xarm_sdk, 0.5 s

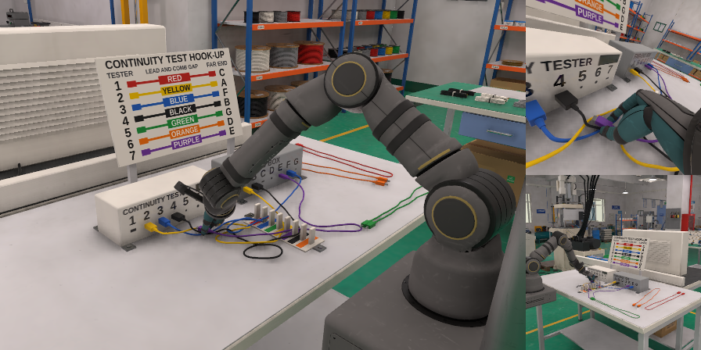R 587 65 13, 41 14 -90, 32 -95 0, 2, tips 14 28 104, 14 47 105, 5 37 59. Base. Camera -137 669 525, 63 -68 -37, -72 -69 3
arm.set_servo_cartesian([586.5, 64.7, 12.9, 180.0, -25.8, 18.5])
arm.set_gripper_position(19)
arm.move_thumb(14.2, 27.6, 104.4)
arm.move_index(13.8, 47.2, 105.3)
arm.move_middle(5.4, 36.6, 59.1)
base.move(0.0, 0.0, 0.0)

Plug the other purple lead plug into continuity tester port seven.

arm.set_servo_cartesian([586.5, 64.3, 29.5, 179.9, -25.6, 18.5])
arm.set_gripper_position(0)
arm.move_thumb(15.0, 49.6, 95.6)
arm.move_index(17.3, 26.0, 95.4)
arm.move_middle(5.4, 36.7, 54.7)
base.move(0.0, 0.2, 0.0)
